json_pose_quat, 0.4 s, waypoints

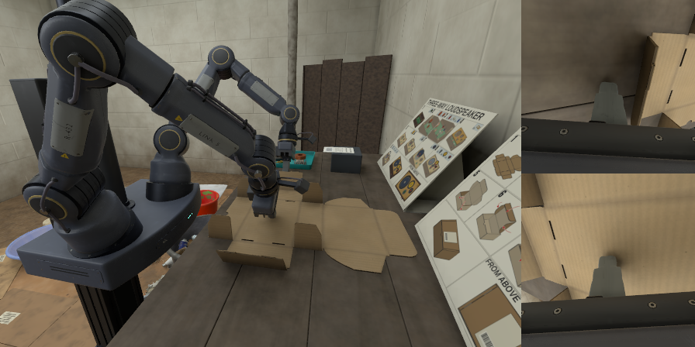R 458 6 875, 0 51 -86, 0 -86 -51, 0. L 459 243 879, 1 -42 -91, 0 -91 42, 0. Base. Camera 582 -580 1219, -23 90 -36, 97 24 -3
{"right": {"position": [0.458, 0.006, 0.875], "rotation": [0.263, -0.965, 0.001, -0.002], "gripper": 0.000}, "left": {"position": [0.459, 0.243, 0.879], "rotation": [0.215, 0.977, 0.000, 0.003], "gripper": 0.000}, "base": [0.000, 0.000, 0.000]}

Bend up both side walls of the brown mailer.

{"right": {"position": [0.458, 0.006, 0.867], "rotation": [0.259, -0.966, 0.001, -0.001], "gripper": 0.001}, "left": {"position": [0.457, 0.210, 0.881], "rotation": [0.260, 0.966, 0.005, 0.003]}}
